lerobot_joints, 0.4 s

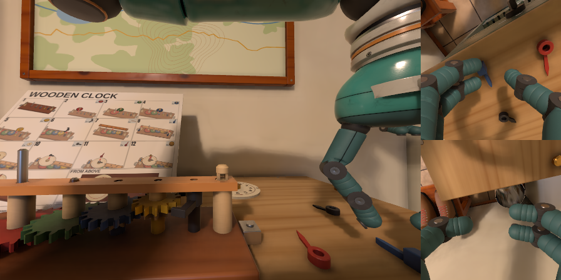R joints 84 93 -49 106 -72 105 -131, 400 -373 134, 0 1 -100, 98 -18 0, 34, tips 0 -26 130, 12 25 131, -12 25 131. L joints 119 8 -75 80 105 -86 -25, 318 -196 51, 0 -3 -100, 54 84 -2, 24, tips 0 24 145, 12 -18 147, -12 -18 146. Torso joints 473. Base. Camera 197 -7 121, 100 -6 2, -6 -100 0
{"right_j1.pos": 84.3, "right_j2.pos": 92.6, "right_j3.pos": -49.5, "right_j4.pos": 106.1, "right_j5.pos": -72.1, "right_j6.pos": 104.8, "right_j7.pos": -131.4, "right_grip.pos": 27, "right_thumb_x.pos": 0.0, "right_thumb_y.pos": -26.3, "right_thumb_z.pos": 129.6, "right_index_x.pos": 11.5, "right_index_y.pos": 25.2, "right_index_z.pos": 130.8, "right_middle_x.pos": -11.5, "right_middle_y.pos": 25.3, "right_middle_z.pos": 130.8, "left_j1.pos": 119.3, "left_j2.pos": 8.0, "left_j3.pos": -75.1, "left_j4.pos": 80.5, "left_j5.pos": 104.7, "left_j6.pos": -85.6, "left_j7.pos": -25.5, "left_grip.pos": 19, "left_thumb_x.pos": 0.0, "left_thumb_y.pos": 23.5, "left_thumb_z.pos": 145.4, "left_index_x.pos": 11.5, "left_index_y.pos": -17.8, "left_index_z.pos": 146.5, "left_middle_x.pos": -11.5, "left_middle_y.pos": -17.8, "left_middle_z.pos": 146.4, "t1.pos": 472.7, "forward.pos": 0.0, "left.pos": 0.0, "turn_left.pos": 0.0}

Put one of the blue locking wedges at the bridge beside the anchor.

{"right_j1.pos": 83.1, "right_j2.pos": 93.8, "right_j3.pos": -49.7, "right_j4.pos": 104.4, "right_j5.pos": -72.8, "right_j6.pos": 104.9, "right_j7.pos": -138.1, "right_grip.pos": 27, "right_thumb_x.pos": 0.0, "right_thumb_y.pos": -26.9, "right_thumb_z.pos": 130.2, "right_index_x.pos": 11.5, "right_index_y.pos": 25.1, "right_index_z.pos": 130.9, "right_middle_x.pos": -11.5, "right_middle_y.pos": 25.2, "right_middle_z.pos": 130.8, "left_j1.pos": 118.5, "left_j2.pos": 5.4, "left_j3.pos": -75.5, "left_j4.pos": 76.9, "left_j5.pos": 103.7, "left_j6.pos": -84.9, "left_j7.pos": -26.8, "left_grip.pos": 16, "left_thumb_x.pos": 0.0, "left_thumb_y.pos": 19.1, "left_thumb_z.pos": 146.0, "left_index_x.pos": 11.5, "left_index_y.pos": -19.0, "left_index_z.pos": 147.1, "left_middle_x.pos": -11.5, "left_middle_y.pos": -18.0, "left_middle_z.pos": 147.0, "t1.pos": 474.0, "forward.pos": 0.0, "left.pos": 0.0, "turn_left.pos": 0.0}
